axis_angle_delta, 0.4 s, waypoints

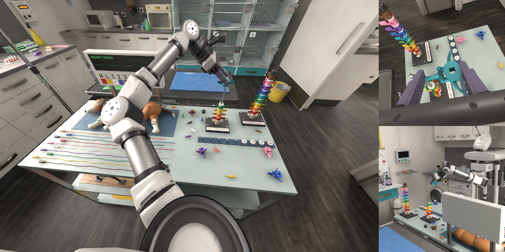R 788 -96 354, -4 -72 -69, -100 4 1, 60. Base. Camera 250 8 607, 69 7 -72, 10 -100 0

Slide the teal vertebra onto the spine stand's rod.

position: 3.9 -2.7 0.8; rotation: 0.98 -0.16 0.14 1.3; gripper: 5.0
base: 0.0 0.0 0.0
